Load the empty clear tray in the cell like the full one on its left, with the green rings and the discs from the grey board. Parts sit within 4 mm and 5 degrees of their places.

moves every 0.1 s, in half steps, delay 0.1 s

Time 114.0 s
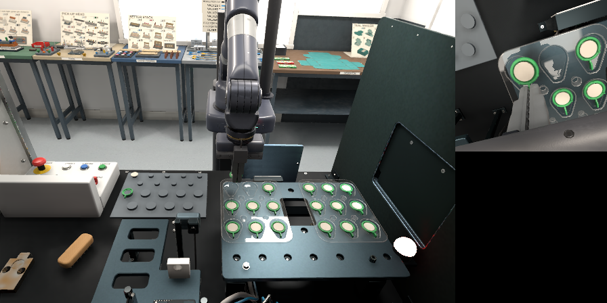C534 R512618388499600500600501502001e512511458

R528500498
hold
R500498502
hold
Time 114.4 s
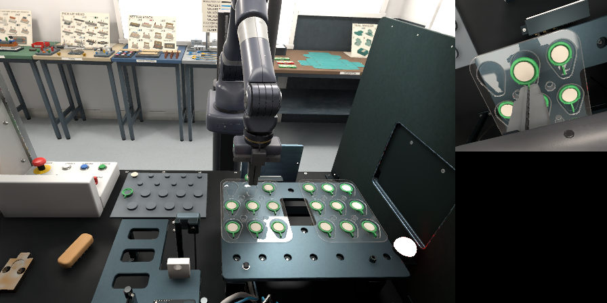C534 R520618387500600500600500502001e515512458

R498502502
R498516502
R498530502
R498532500
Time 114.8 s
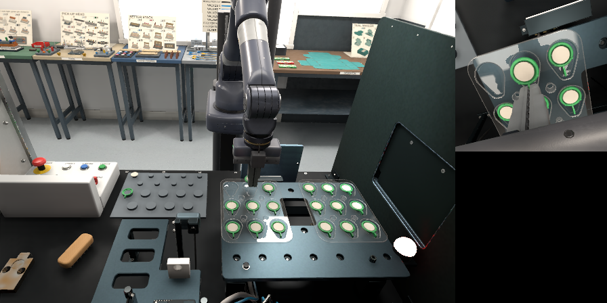C534 R520622387500600500600500502001e515514456

R498528500
R498520502
R498512502
hold
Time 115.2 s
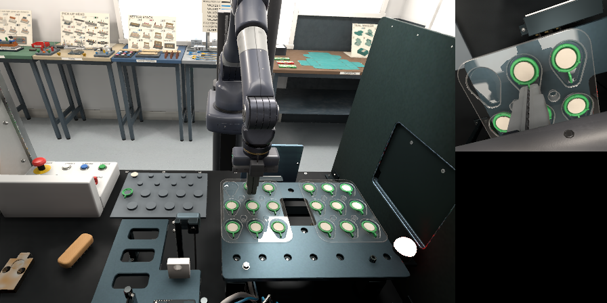C534 R520627387500600500600500502001e515516454

hold
hold
R500496504500500500512
hold
hold
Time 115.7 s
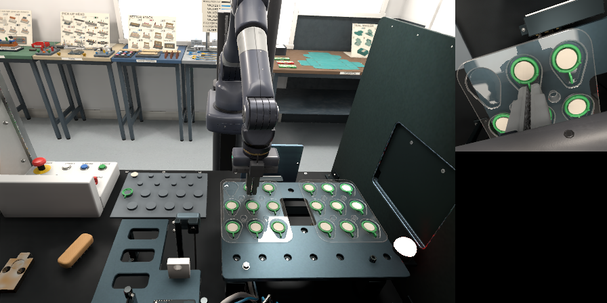C534 R520627387500600500600500502013e515516454

hold
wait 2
R490482507500500500522
R477466514
R450464527
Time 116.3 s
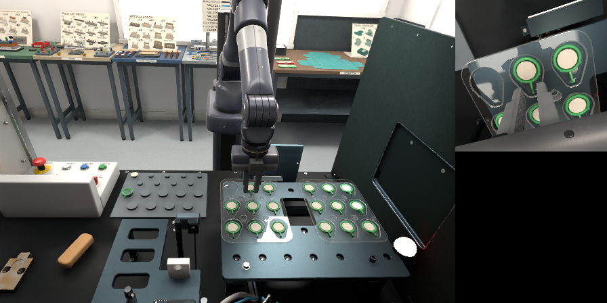C534 R519624388500600500600500502022e515515455

R425474541
R413486550
R409496552
R405504554
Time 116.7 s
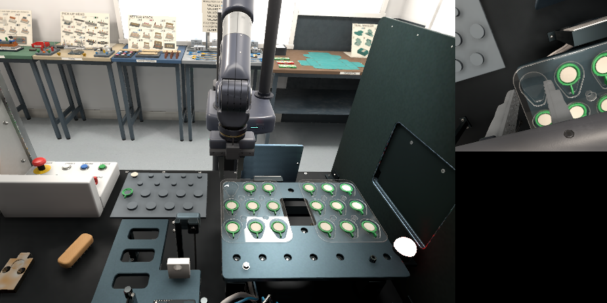C534 R500620398500600500600500502035e506507463

R407510552
R409514552
R411520552
R409526552
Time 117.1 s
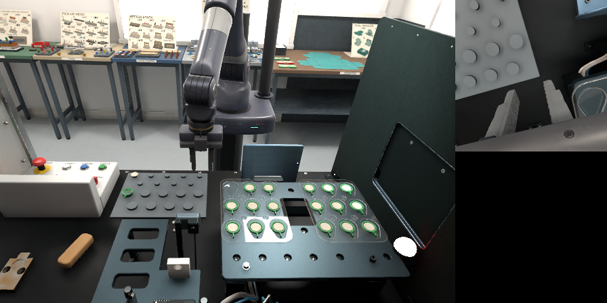C534 R483622408500600500600500502035e499506467

R411530550
R411532550
R413532550
R413532550
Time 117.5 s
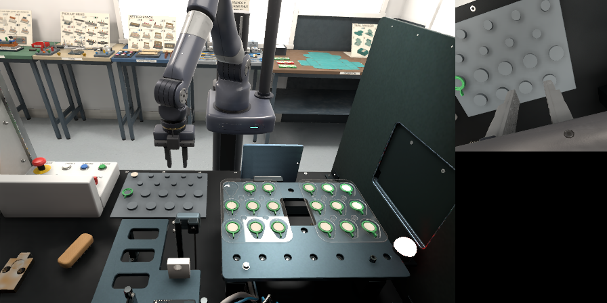C534 R464629419501600500600499502035e489506469

R411534552
R413534550
R413534550
R415534548
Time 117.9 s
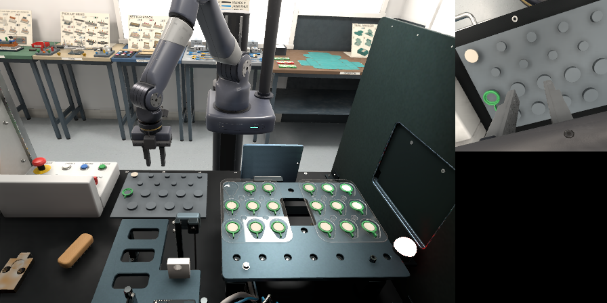C534 R443638431501600500600499502035e474511471

R415536548
R419542545
R429550541
R452550529
